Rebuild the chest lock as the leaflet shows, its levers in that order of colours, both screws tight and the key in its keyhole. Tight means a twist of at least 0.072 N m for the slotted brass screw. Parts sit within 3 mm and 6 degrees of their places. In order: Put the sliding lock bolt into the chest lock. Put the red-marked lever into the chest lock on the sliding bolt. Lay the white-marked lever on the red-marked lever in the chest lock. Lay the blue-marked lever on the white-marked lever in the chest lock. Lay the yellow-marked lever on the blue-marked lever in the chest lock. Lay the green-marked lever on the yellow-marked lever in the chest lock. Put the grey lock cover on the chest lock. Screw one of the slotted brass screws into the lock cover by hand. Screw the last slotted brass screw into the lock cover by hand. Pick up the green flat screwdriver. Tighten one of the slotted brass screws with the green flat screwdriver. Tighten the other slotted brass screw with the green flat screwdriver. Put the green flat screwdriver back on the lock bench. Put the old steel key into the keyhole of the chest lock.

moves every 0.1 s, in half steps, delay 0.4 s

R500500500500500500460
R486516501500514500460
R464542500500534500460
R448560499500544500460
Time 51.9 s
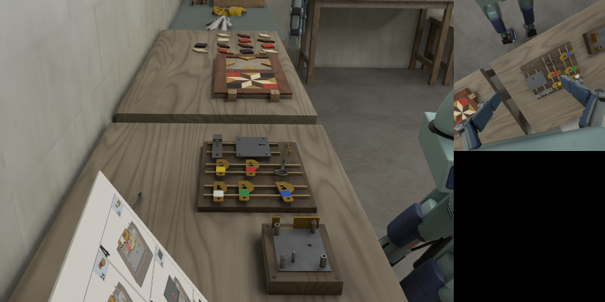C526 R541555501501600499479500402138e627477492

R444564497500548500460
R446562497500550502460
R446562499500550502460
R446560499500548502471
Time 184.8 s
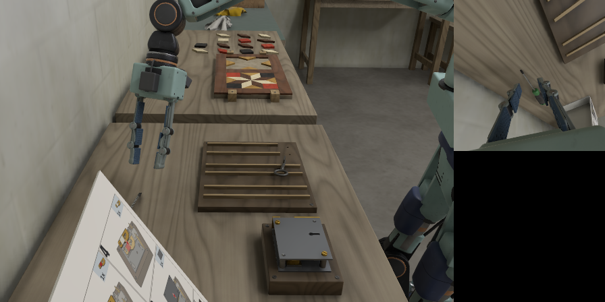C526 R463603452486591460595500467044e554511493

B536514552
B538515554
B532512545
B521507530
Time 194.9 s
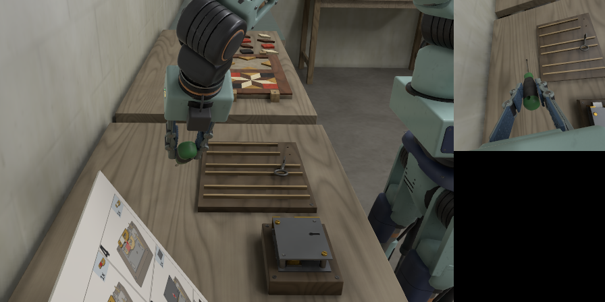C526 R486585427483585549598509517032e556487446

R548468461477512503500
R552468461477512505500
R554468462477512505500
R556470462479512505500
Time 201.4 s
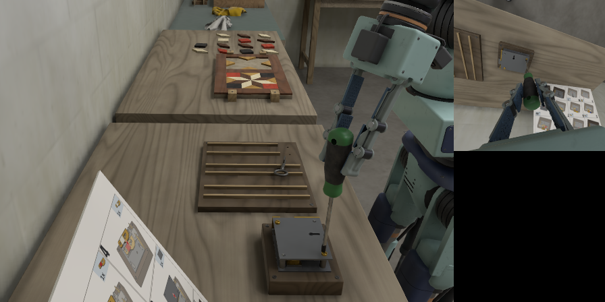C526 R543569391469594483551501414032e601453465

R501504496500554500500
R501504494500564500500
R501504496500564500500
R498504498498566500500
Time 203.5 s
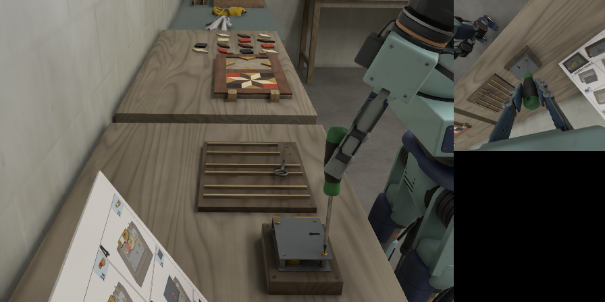C526 R543569390469594516457502410032e589460451

R498498500498492500500
R498492500
R498484502502488500500
R495478507506464501500
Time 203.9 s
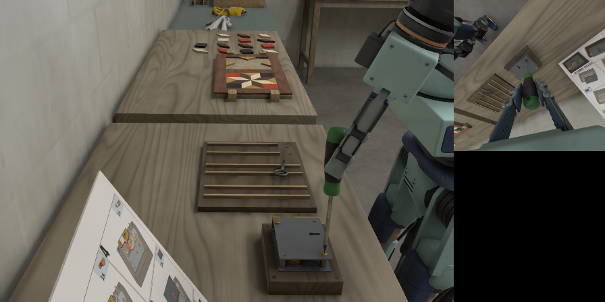C526 R543569390469594516457501410032e583462454

R492480513508440501500
R491488517512432500500
R493498519516432502500
R495502521516430504500
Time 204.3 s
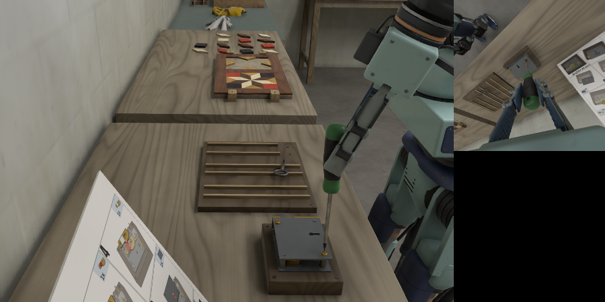C526 R542567390468594514464501407032e583461457

R502502527515430506500
R505502531513432508500e540480540
R507504533513430508500
R509506538511430508500
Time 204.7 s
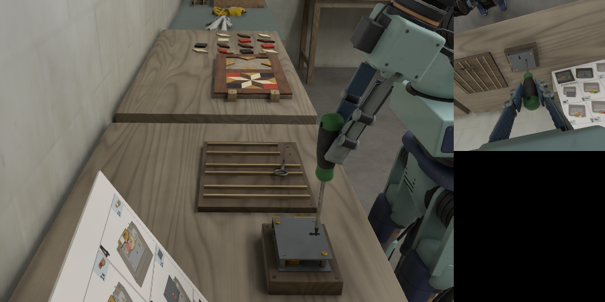C526 R541565394463593505511509401032e588457464

R509506534509440507500
R505504519505468505500
R501502504502490502500
hold
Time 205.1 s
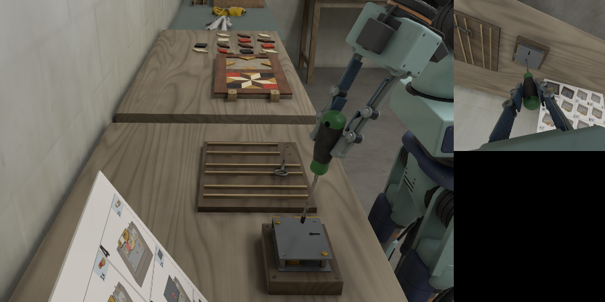C526 R541566400458591492559520422032e598453473

hold
hold
R472504512498504500500
R448510521498508500500
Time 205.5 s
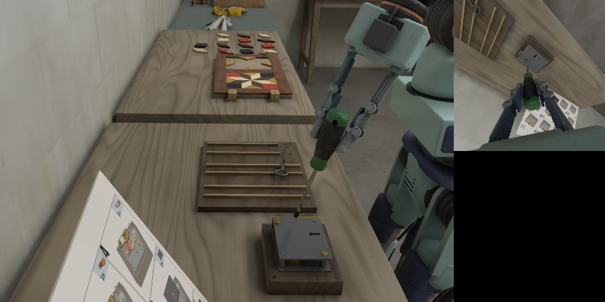C526 R542567405458589484577525442032e608450476

R459514514498506498500
R485512504
R498508500
R500508500
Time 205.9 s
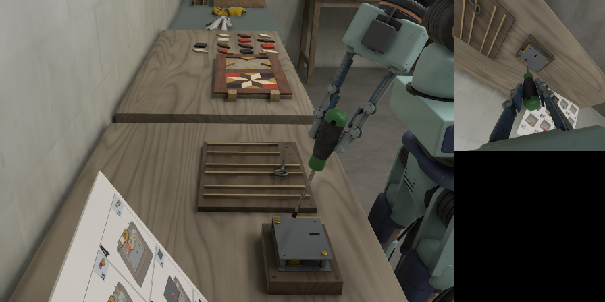C526 R540567406458589484577525441032e606451476

hold
R498506502
hold
hold
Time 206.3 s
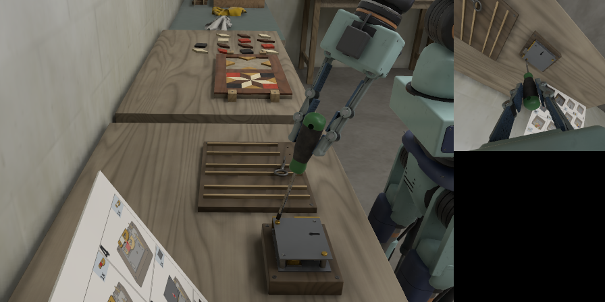C526 R535570407458590484575524439032e600452476

R498502502
R498498500
hold
R501498496
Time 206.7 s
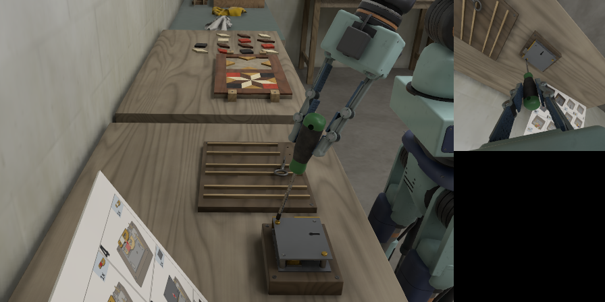C526 R535570407458590484575524439032e600452476

hold
R500500498
R500504500
R500506498500502500500
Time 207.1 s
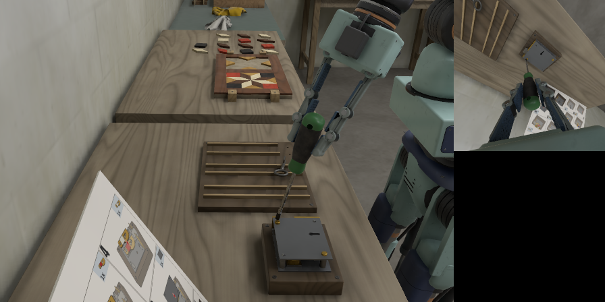C526 R535569407459590484575524439032e600452476

R499506496500516500500
R495506491498528500500
R495504493498520500500
hold
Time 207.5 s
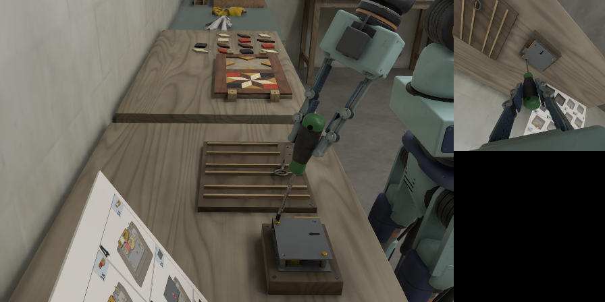C526 R535570407458590484575524439032e600452476

hold
hold
R500500500
R500498502500498500500
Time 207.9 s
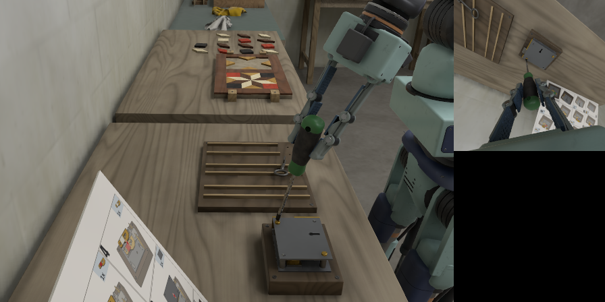C526 R534570405456589491566525429032e596453474

R501496506500484500500
R505498509500474500500
R503500507500480500500
R502502502
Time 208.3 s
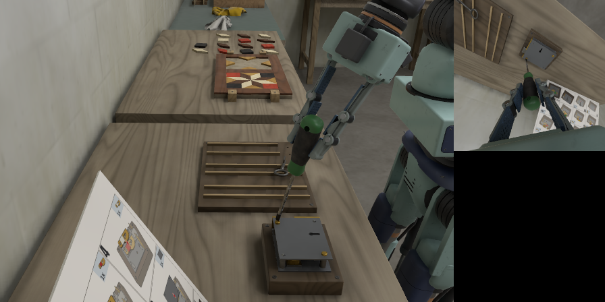C526 R534570405456589490566525429032e596453474

R500504498
R500506498500504500500
R497506493500520500500
R492504489498536498500
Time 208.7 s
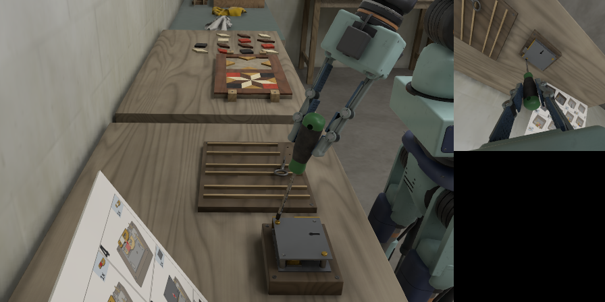C526 R535569407458589484575524438032e600452476

R493504491498528498500
hold
hold
hold
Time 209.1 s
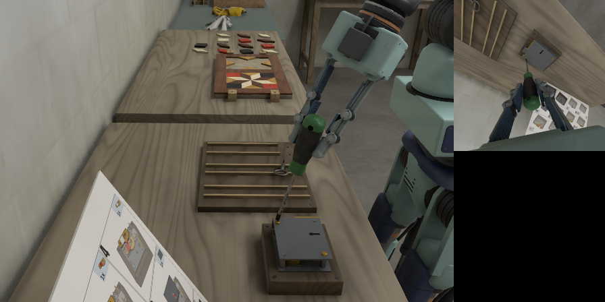C526 R535570406456589487571525434032e598452475

R498502500
R500498500498496498500
R503496507500480500500
R504498511500466500500
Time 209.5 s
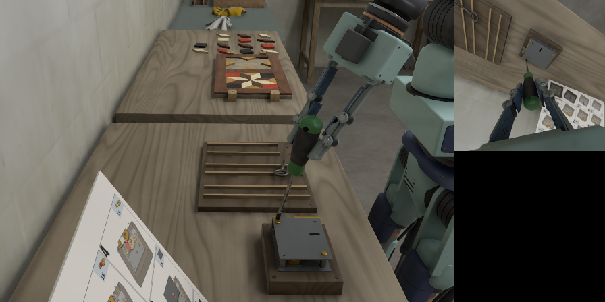C526 R534570405455589492563525426032e595453473

R505500509500474500500
R502502502
R500504498
R498506498500504500500
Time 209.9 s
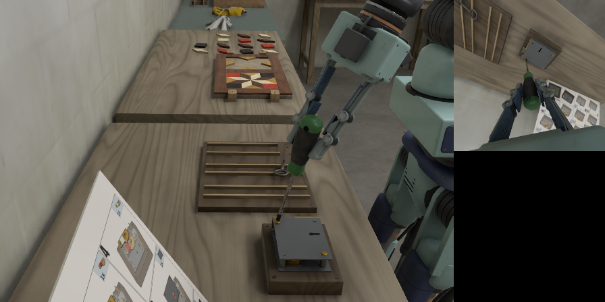C526 R534569405457589489567524430032e597453474

R495506493500524500500
R492506487498544500500
R492506489498534500500
hold
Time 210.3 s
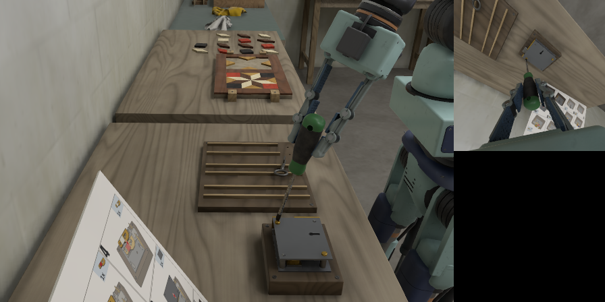C526 R535570406458589484575525439032e600452476

R500504502496502497500
hold
R500506500
hold
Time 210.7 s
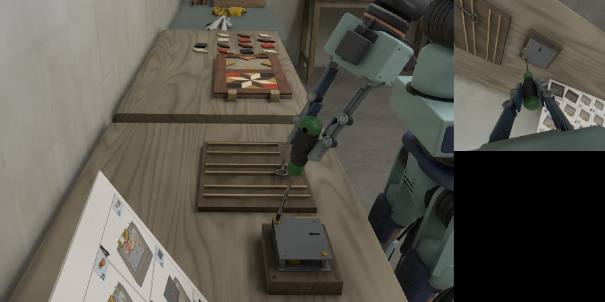C526 R534570404455589495560526424032e594454471

R500502500
R502498502500496498500
R507498509500476498500
R510498516500458500500
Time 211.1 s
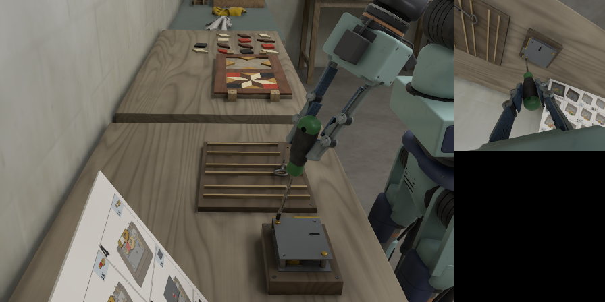C526 R533570404455589494559525423032e594454472

R506498515500468500500
R501500504500488500500
R500506498
R500506498500504500500
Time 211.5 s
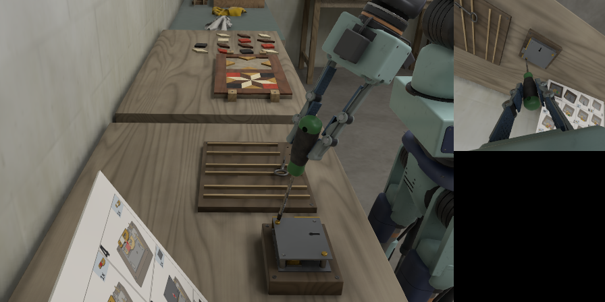C526 R534570405457590491566524428032e597453473

R495506491500530500500
R488504484500552500500e443518473
R490502484500540500500
hold
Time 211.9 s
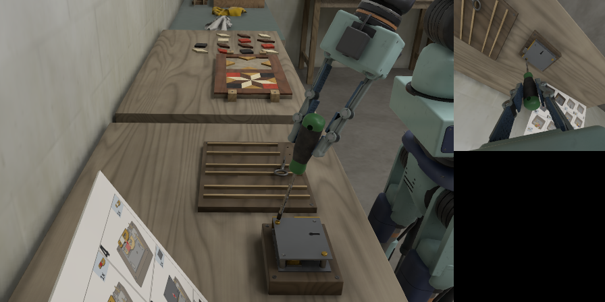C526 R535570407458589484575524439032e601452476

R502498502
hold
R500498500
R500492498
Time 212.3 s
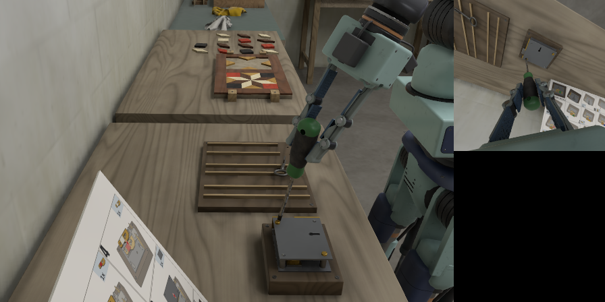C526 R533571404456590496556525421032e592454471

R504482499500498500500
R521478497500486500500
R537480495500474500500
R543490496500470502500
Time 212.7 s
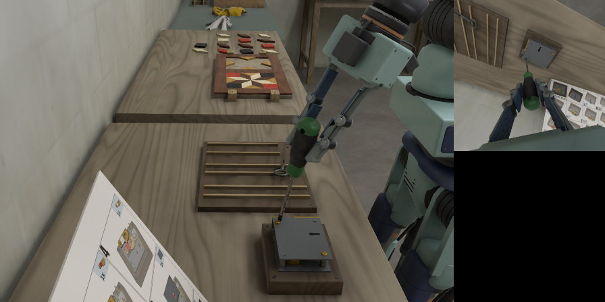C526 R533570405456589496556524421032e593454472

R537500497500474500500
R520504499500484500500
hold
hold
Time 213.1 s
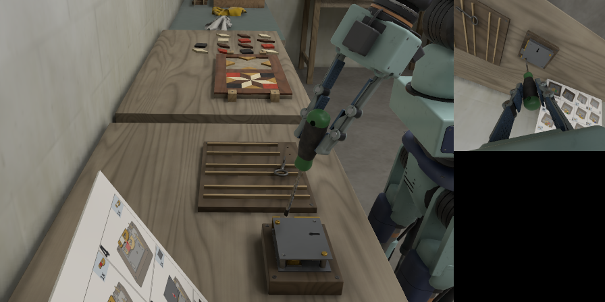C526 R538566404456590491564524427032e600452474

hold
R472504512500506502500
R446508522497508504500
R455514518
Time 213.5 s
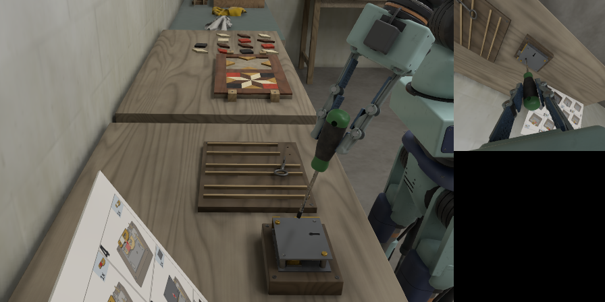C526 R543567404457589485573524436032e606451475

R483512506
R498510500
R500508498500502500500
R498506500
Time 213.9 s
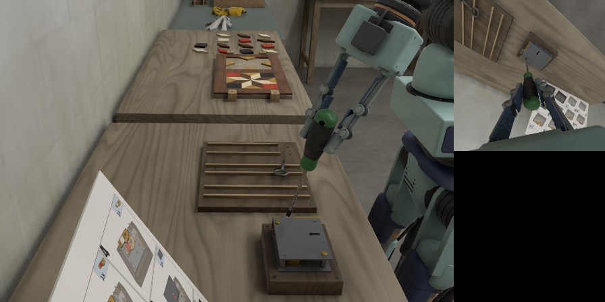C526 R537568406456589486570525433032e603451475

hold
hold
R500500502
R500498502
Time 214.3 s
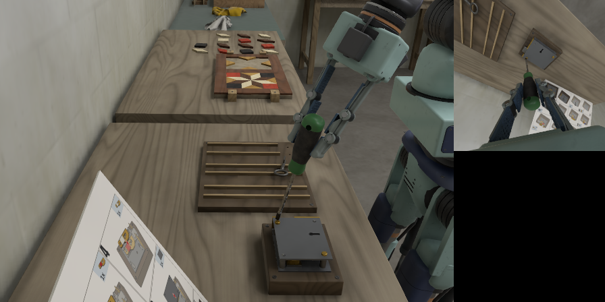C526 R535570406455588486570525433032e600452475

R500498498
R499498494
hold
R500502500
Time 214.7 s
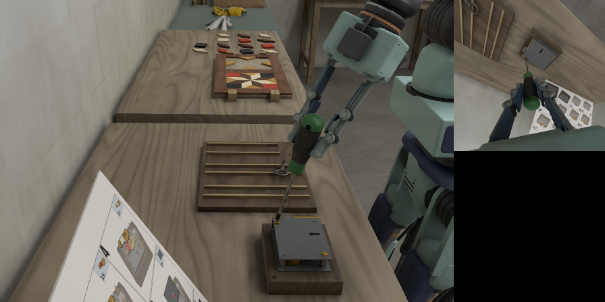C526 R534570407455588486569524432032e600452475

R502504500
R500506500500502500500
R497506495500514500500
R493506491500528500500
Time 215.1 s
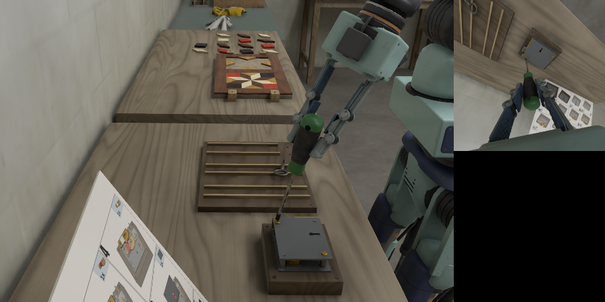C526 R534570406456589486569524432032e599452475

R495506493500520500500
R496506499498508500500
hold
hold
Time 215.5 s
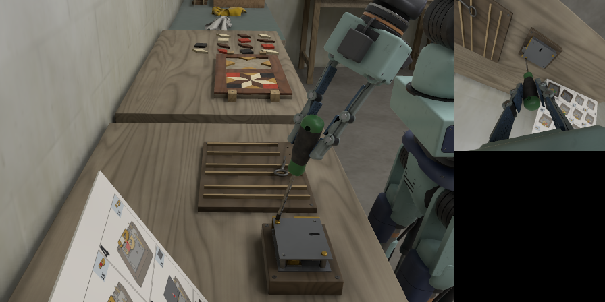C526 R534570405454588490564525427032e598452474

R498502500
R500498502500496498500
R501496504500484498500
R505496507500474500500
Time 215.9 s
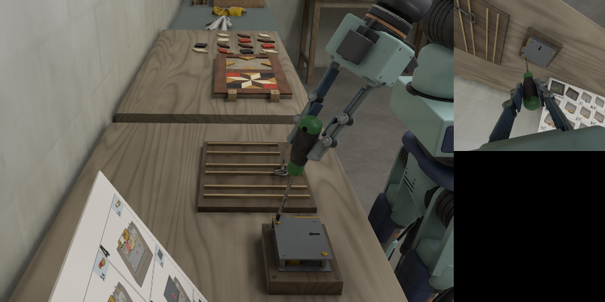C526 R534570405453588493559525423032e595453472

R505500507500480500500
R502502502
R500506500
R498506498500504500500
